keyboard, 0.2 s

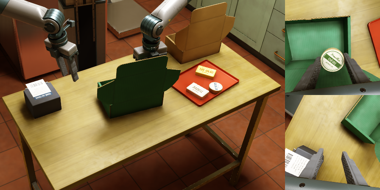R -234 980 1222, 16 98 7, 79 -9 -60, 50. L 83 1019 1264, 1 100 1, 89 -1 47, 60. Base. Camera 1148, 4 66 75, 100 -6 0

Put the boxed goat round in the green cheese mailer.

L> a41 s21 e1 x2
